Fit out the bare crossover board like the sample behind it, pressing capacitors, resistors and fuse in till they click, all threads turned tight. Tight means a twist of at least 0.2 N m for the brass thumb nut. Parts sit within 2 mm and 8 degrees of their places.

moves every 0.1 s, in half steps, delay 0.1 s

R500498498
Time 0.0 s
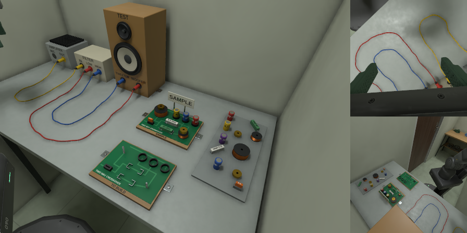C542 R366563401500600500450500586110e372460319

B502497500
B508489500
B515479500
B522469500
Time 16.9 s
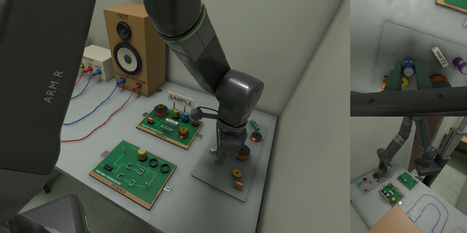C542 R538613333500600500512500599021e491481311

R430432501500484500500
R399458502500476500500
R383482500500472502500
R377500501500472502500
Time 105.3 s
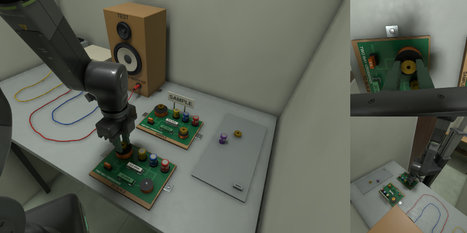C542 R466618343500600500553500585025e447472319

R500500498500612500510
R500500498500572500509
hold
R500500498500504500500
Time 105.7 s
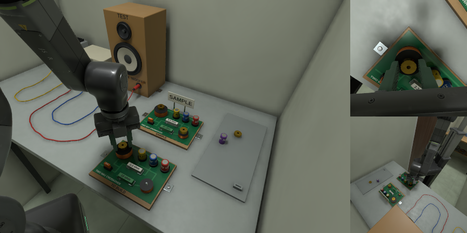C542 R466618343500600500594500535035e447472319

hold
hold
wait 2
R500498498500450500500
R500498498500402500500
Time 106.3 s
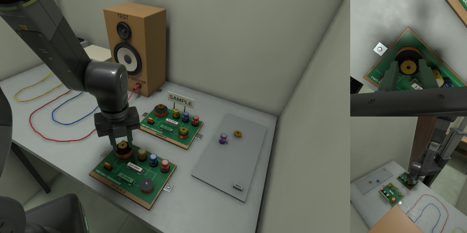C542 R466618343500600500592500539034e447472319

R500498498500382500500
R500500498500380500500
R500500498500380500500
R500500498500380500500
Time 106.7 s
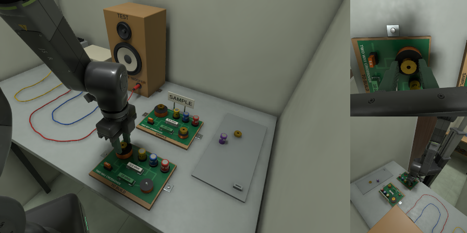C542 R467618343500600500530500595034e447472319

R500498498500380500500
R500498498500380500500
R500500498500380500500
R500500498500380500500
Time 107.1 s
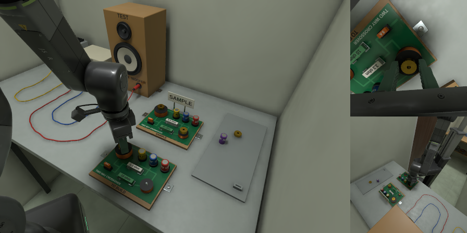C542 R467618343500600500445500584034e447472319

R500500498500382500500
R500498498500382500500
R500498498500380500500
R500498498500380500500
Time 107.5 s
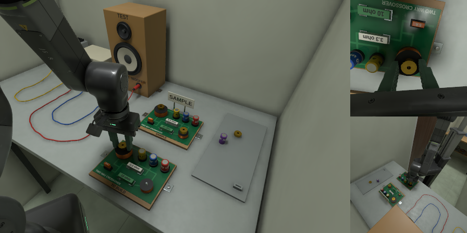C542 R467618343500600500401500511034e447472319

R500500498500380500500
R500500498500380500500
R500500498500380498500
R500498498500380498500
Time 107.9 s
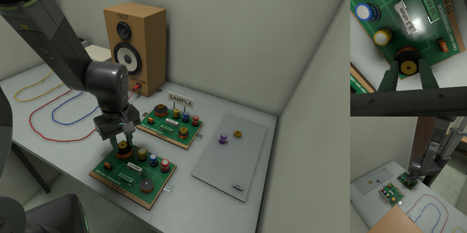C542 R467618343500600500429500430034e447472319

R498498498500380500500
R500498498500380500500
R500500498500380500500
R500500498500380500500
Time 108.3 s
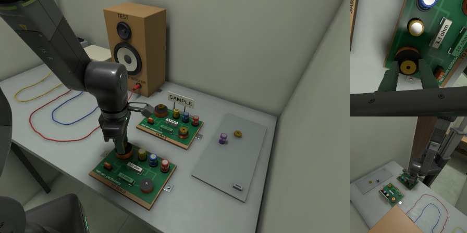C542 R467618343500600500510500400034e447472319

R500500498500380500500
R500498498500388500466
R500498498500430500500
R500500500500474500500
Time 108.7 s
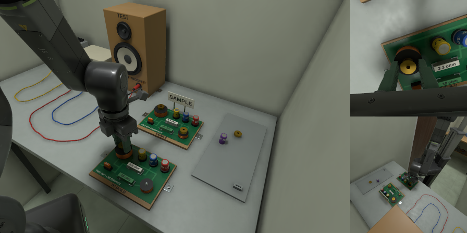C542 R467618343500600500580500440034e447472319

R500500498
hold
hold
R500498498500508500500
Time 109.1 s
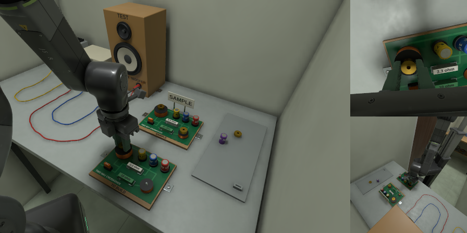C542 R466618343500600500583500444025e447472319

R500498498500550500500
R500498498502594500500
R500498498502616500500
R500498498500620500500
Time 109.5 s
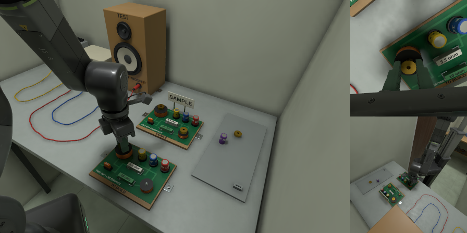C542 R466618343500600500549500413025e447472319

R500498498500620500500
R500498498500620500500
R500498498500620500500
R500498498500620500500
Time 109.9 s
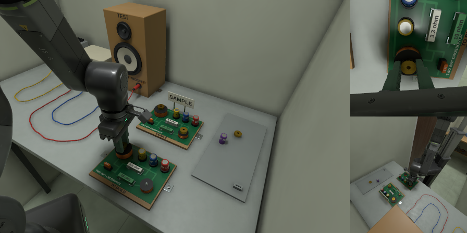C542 R466618343500600500463500407025e447472319

R500498498500620500500
R500498498500620500500
R500498498500620500500
R500498498500620500500
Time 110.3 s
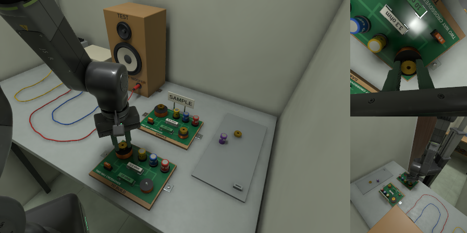C542 R466618343500600500405500470025e447472319

R500498498500620500500
R500498498500620500500
R500498498500620500500
R500498498500620500500
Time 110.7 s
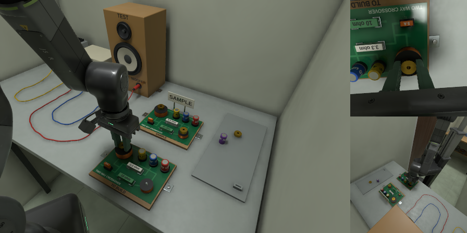C542 R466618343500600500417500555025e447472319

R500498498500620500500
R500498498500620500500
R500498498500618500500
R500498498500618500500
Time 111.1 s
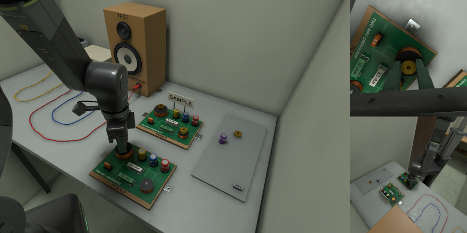C542 R466618343500600500490500600025e447472319

R500498498500620500500
R500498498500620500500
R500498498500620500500
R500498498500612500510
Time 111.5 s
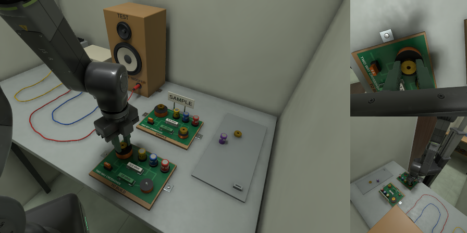C542 R466618343500600500570500571025e447472319

R500498498500572500509
hold
R500498498500504500500
hold
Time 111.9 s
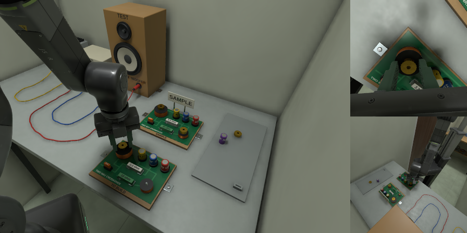C542 R466618343500600500594500535035e447472319

hold
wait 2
R500500498500452500500
R500500498500402500500
R500498498500382500500
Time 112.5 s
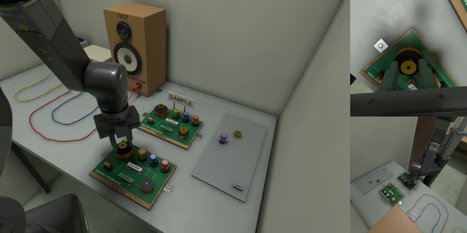C542 R466618343500600500583500556034e447472319

R500498498500380500500
R500500498500380500500
R500500498500380500500
R500498498500380500500
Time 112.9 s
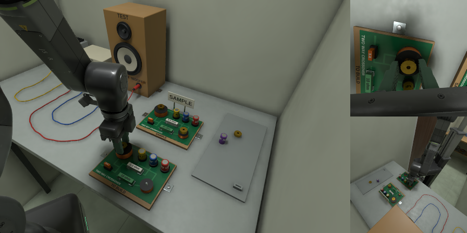C542 R466618343500600500509500600034e447472319

R500498498500380500500
R500500498500380500500
R500500498500380500500
R500498498500380500500
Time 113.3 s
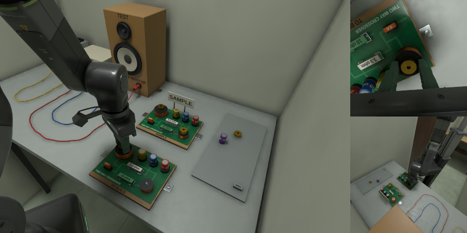C542 R467618343500600500428500570034e447472319

R500498498500380500500
R500500498500380500500
R500500498500380498500
R500498498500380498500
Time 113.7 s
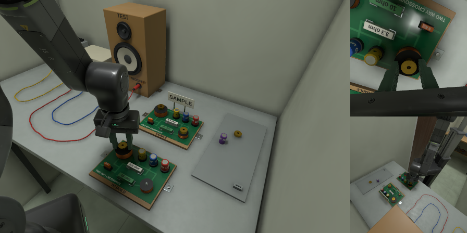C542 R467618343500600500401500488034e447472319

R498498498500380500500
R500500498500380500500
R500500498500380500500
R500498498500380500500
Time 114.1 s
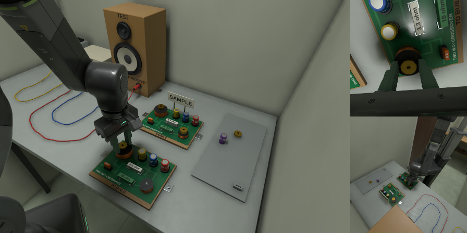C542 R466618343500600500456500410034e447472319

R500498498500382500500
R500500498500382500500
R500500498500380500500
R500498498500380500500
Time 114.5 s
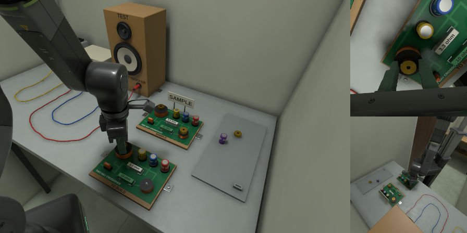C542 R466618343500600500531500405034e447472319

R500498498500388500467
R500500498500428500500
R500500498
hold
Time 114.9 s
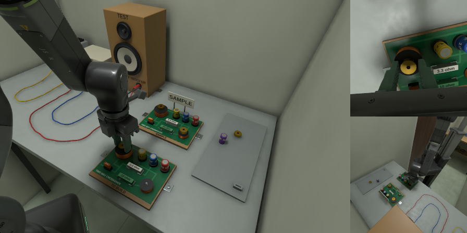C542 R466618343500600500582500443025e447472319

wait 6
R501498496
hold
hold
R501498496502542500500
R501498496502586500500
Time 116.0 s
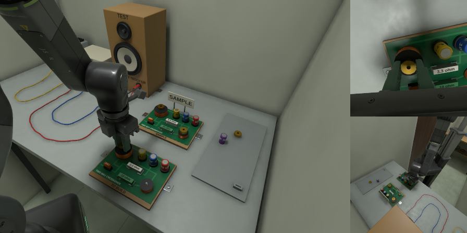C542 R466618343500600500582500443024e447472319

R501498496500604500500
R501498496500604500500
R501498496500604500500
R501498496500606500500
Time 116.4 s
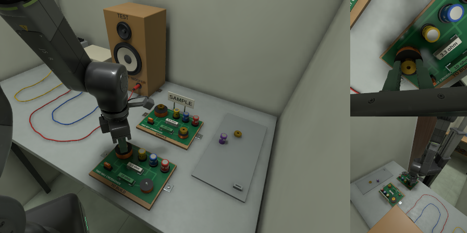C542 R466618343500600500519500402024e447472319

R501498496500606500500
R501498496500606500500
R501498496500606500500
R501498496500606500500
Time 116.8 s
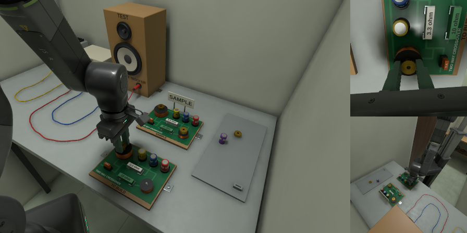C542 R466618343500600500453500412024e447472319

R501498496500604500500
R501498496500604500500
R501498496500606500500
R501498496500606500500
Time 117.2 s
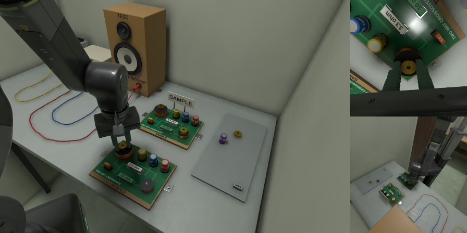C542 R466618343500600500405500468024e447472319

R501498496500606500500
R501498496500606500500
R501498496500606500500
R501498496500606500500
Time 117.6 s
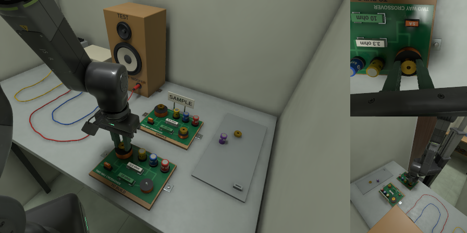C542 R466618343500600500415500552024e447472319

R503498497500606500500
R503498497500606500500
R503498497500604500500
R501498496500604500500
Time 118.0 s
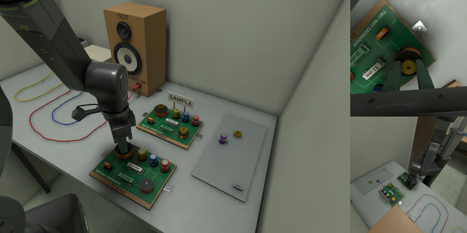C542 R466618343500600500475500597024e447472319

R501498496500606500500
R500500498500474500500
hold
hold
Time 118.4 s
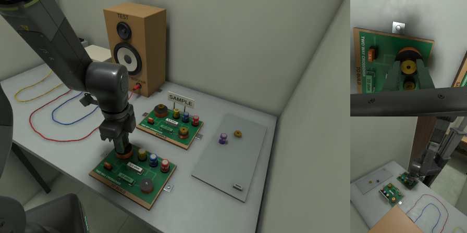C542 R467618343500600500510500599026e447472319

hold
hold
R498500498500540500500
R498500498500578500500
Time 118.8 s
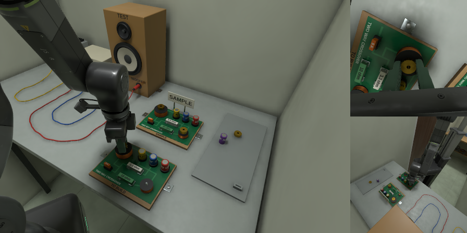C542 R467618343500600500492500600025e447472320

R500498498500592500500
R502498498500582500500
R500498498500550500500
hold
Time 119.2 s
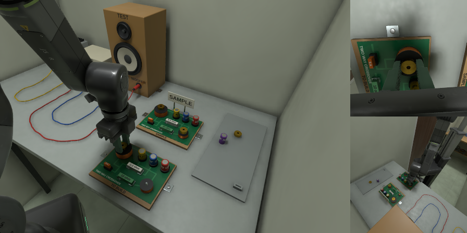C542 R467618343500600500551500586025e447472320

hold
hold
R500500498502504500510
R500500498502502500509
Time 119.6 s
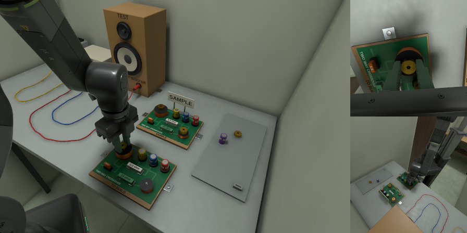C542 R466618343500600500553500585025e447472320

R500498498500502500500
hold
hold
R500500498
R500494498
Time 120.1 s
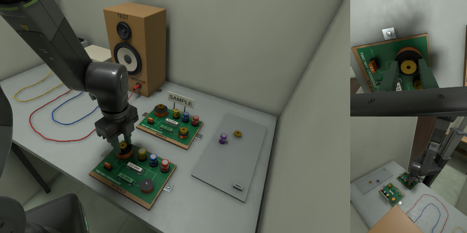C542 R466618343500600500554500584034e447472319

R500480498
R504460499500498500500
R512438501500494500500
R539440509500484500500
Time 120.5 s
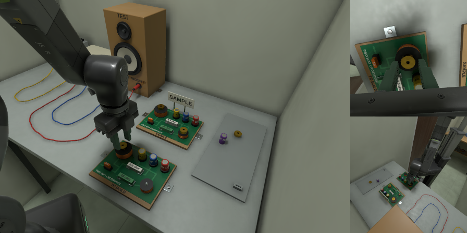C542 R467612343500600500553500584034e447469315

R576462519500470500500
R605484528500458500500
R616494530500452500500
R621498529500450498507
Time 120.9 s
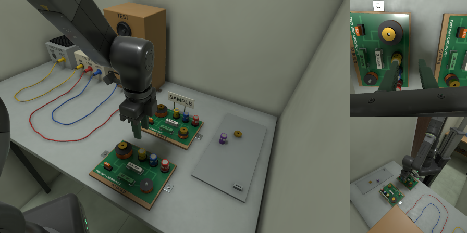C542 R484605348499600500532500595034e453467309

R621500529500450498500
R621500529500450498500
R621500529500450498500
R619500529500450498500
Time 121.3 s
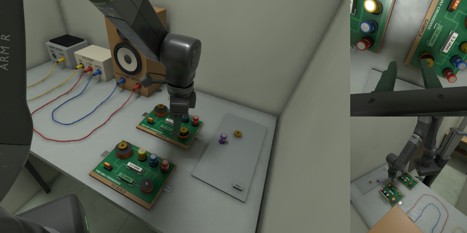C542 R510605355500600500495500600041e467472314

R619500529500450500500
R618500531500450500500
R616500530500450498500
R609502526500452498500
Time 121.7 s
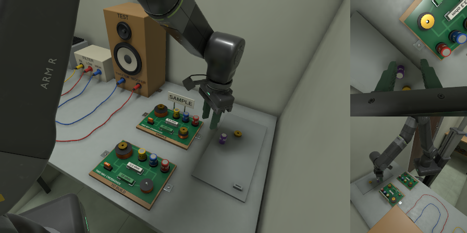C542 R536605362499600500459500591041e482481319

R598506522500458498500
R583514521500464498500
R572522518500468498500
R555526512500476498500
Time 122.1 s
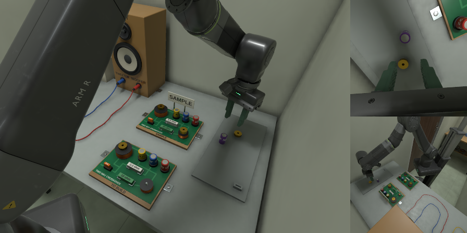C542 R556608367500600500434500575041e494492323

R531526507502488500500
R514520503502494500500
hold
hold
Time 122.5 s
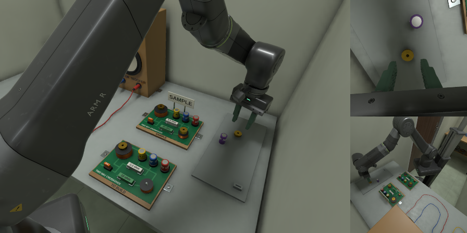C542 R563613368499600500427499568041e500500326

hold
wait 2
R496498499
hold
hold
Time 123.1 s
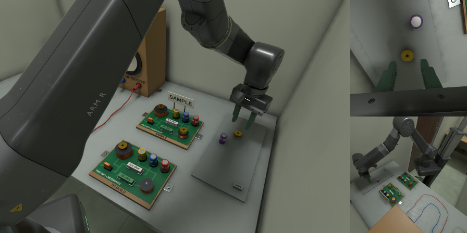C542 R562613369500600500427500568041e500500326

hold
R500506498
R501516496
R501530496
R501538496
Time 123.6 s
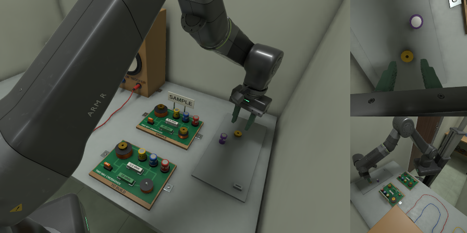C542 R562614368500600500427500568041e500501326

R499538496
R498534498
R498526498
R500518498
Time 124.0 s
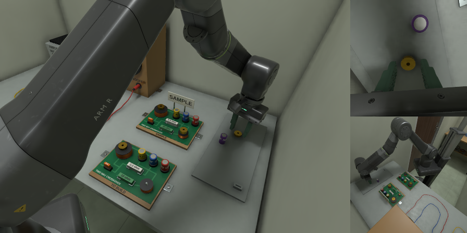C542 R563623368499600500427500568041e503505328

R498508498
hold
R498498500
R500498500500500498460
